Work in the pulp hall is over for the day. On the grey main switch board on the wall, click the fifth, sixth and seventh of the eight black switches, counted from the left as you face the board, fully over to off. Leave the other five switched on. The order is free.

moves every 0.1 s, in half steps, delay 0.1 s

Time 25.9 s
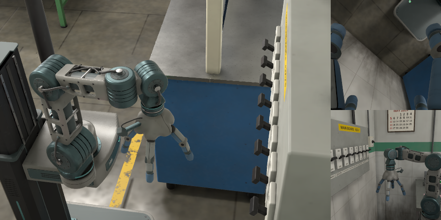C542 R482748488500600500519500598160t500407658i593500658m500593658r407500658e418692504

hold
Rt500508504i496500502m500496502r504500502
Rt500540511i480500508m500480508r520500508
Rt500574508i455500511m500455511r545500511
Rt500598489i443500509m500443509r557500509
Rt500584474i448500503m500448503r552500503
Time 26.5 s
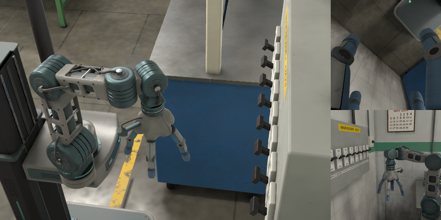C542 R482748488500600500519500598088t500459669i567500667m500567667r433500667e418692504

Rt500550477i468500499m500468499r532500499
Ri488500499m500488499r512500499
Ri497500499m500495499r503500499
Rt500500499i493500493m500490493r507500493
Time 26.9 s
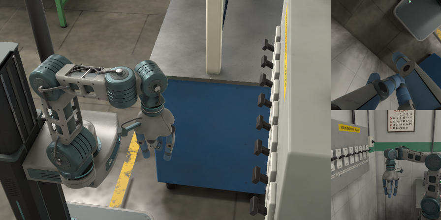C542 R482748488500600500519500598000t500521648i528500668m500534669r472500668e418692504

Rt500490505i491500478m500487476r509500478
Rt500484507i495500461m500487461r505500461
Rt500483508i500500465m500492463r500500465
Ri503500475m500490471r497500475
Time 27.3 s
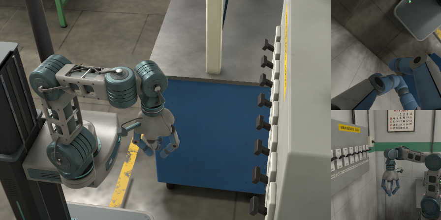C542 R482748488500600500519500598000t500512652i518500643m500527649r482500643e418692504

Rt500490504i502500491m500498484r498500491
Rt500495502i502500496m500501493r498500496
Ri501500497r499500497
R513494498502496491500i500500497r500500497
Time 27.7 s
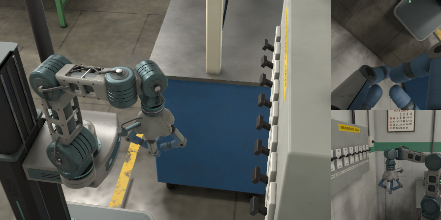C542 R482748488500600500519500598002t500500657i521500627m500521626r479500627e418692504

R534482493507492477500e506500484
R548472489508490467500m500499500e501500484
R550468486507488466500
R549464485504488463500
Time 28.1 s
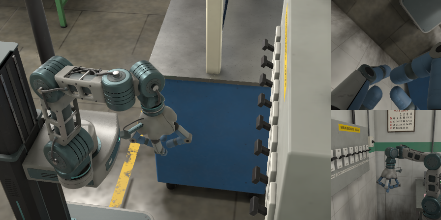C542 R490744486517598504513494599003t500500658i521500624m500521625r479500624e418692502

R549462482499488462500
R547458478497490462500
R547454478494490462500
R545452474492492461500
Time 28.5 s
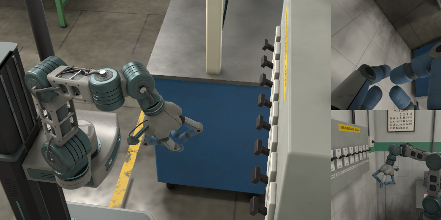C542 R501736483541591506502493600002t500500658i521500624m500521625r479500624e414692504

R541450472491492462500
R537446471487494464500
R537446468484494464500
R534444468484496464500
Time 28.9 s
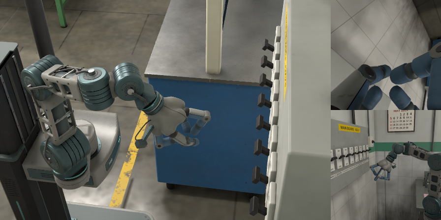C542 R510725477563577502495501600002t500500658i521500624m500521625r479500624e411692506

R531444466483496466500
R526442465480498466500
R524442468478500467500
R519440466477502469500
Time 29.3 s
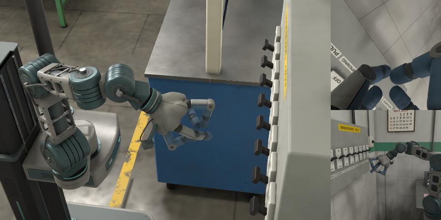C542 R517712469580560494495516599002t500500658i521500624m500521625r479500624e409692508

R518440465474502469500
R515440465473502470500
R512438465473504473500
R508438467473506473500
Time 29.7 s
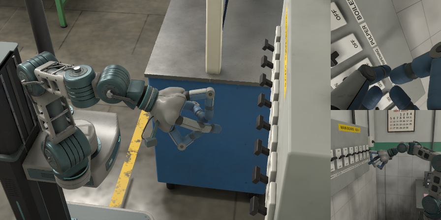C542 R520699462591540484501535594002t500500658i521500624m500521625r479500624e408693511

R505438467473506473500
R503438467472508475500
R498440466470510476500e490502508
R496440469470510476500
